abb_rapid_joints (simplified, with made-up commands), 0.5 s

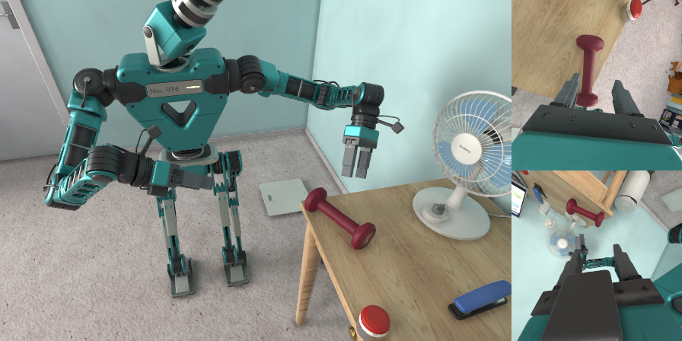R joints 50 19 -34 106 -89 82 -73, 413 38 231, -10 86 -50, -71 -41 -56, 60. L joints -20 64 44 113 -93 84 34, 393 444 173, 52 -28 -81, 32 -82 48, 60. Torso joints 119. Camera 976 50 724, -75 16 -64, 21 98 0
T_ROB_R: MoveAbsJ [49.7,18.9,-34.2,105.6,-89.5,82.1,-72.6], v10, fine, tool0;
T_ROB_R: g_MoveTo 60.0;
T_ROB_L: MoveAbsJ [-20.1,64.0,43.6,113.0,-92.8,84.3,34.5], v10, fine, tool0;
T_ROB_L: g_MoveTo 60.0;
Set_torso [119.3];

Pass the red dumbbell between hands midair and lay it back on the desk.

T_ROB_R: MoveAbsJ [53.9,10.4,-41.7,106.4,-97.6,80.8,-79.8], v150, fine, tool0;
T_ROB_L: MoveAbsJ [-19.1,65.4,35.8,105.8,-90.3,81.1,32.9], v100, fine, tool0;
Set_torso [120.8];
